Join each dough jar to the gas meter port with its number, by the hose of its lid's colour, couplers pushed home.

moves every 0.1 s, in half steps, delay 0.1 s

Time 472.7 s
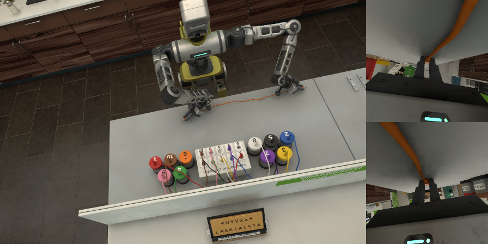C560 R445836443429562467542500409012e441754432 L631836481578561511486500599012e608759530

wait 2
R504486492498500498500 L498484484498498502500
R508466482498504496500 L497462466496496506500
R513442472496508490500 L493438448494494510500
R515424462494512484500 L488422436490492512500
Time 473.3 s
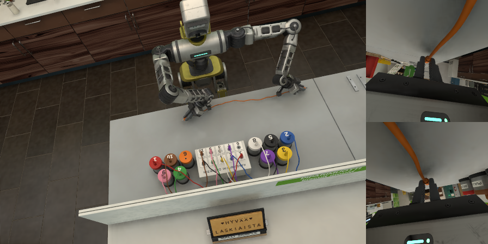C560 R447831440430563468540498408012e439750432 L630831477576564511484502599012e608758529

R509408456493518478500 L476412431486488516500
R501398454489524472500 L466408435483482520500
R489398458487528466500e401420527 L456410445479480523500
R479406461485532464500 L445414452477476525500
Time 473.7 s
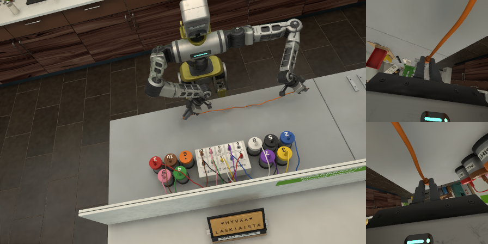C560 R448811431439574473524485404012e424735433 L625811462566575510473510596012e608756525

R475418467485532466500 L435416458473472529500
R473428471487530468500 L429414460471472531500
R473432473487530468500 L427414462471472531500
R473430473487530466500 L429416462473470531500
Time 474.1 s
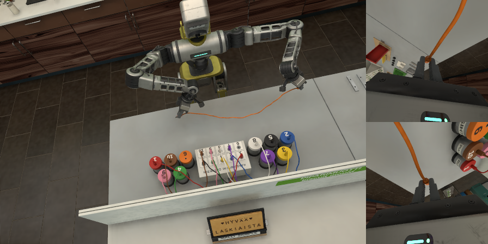C560 R443793424455586477496473404012e402724441 L610792453546589504451521585012e608753519

R471428465487532464500 L433424458475472531500
R471428457485534464500e429496550 L437430452475474529500
R471430445485534462500e443500544 L440436444475476527500
R472432433485534462500 L440442434475476525500
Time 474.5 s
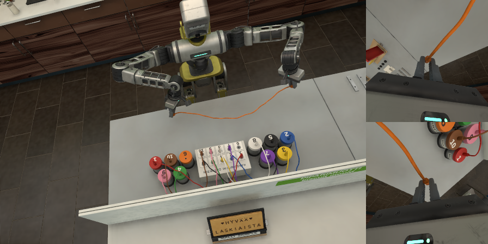C560 R437777416475594477464469412012e384722451 L596776443525597493430523568012e607747511

R470440419485534462500 L440448418475476525500
R471450405485534464500 L443454404475476525500
R475462393485532466500 L449466393477478525500
R479474387487528468500e508508486 L455476387479480523500
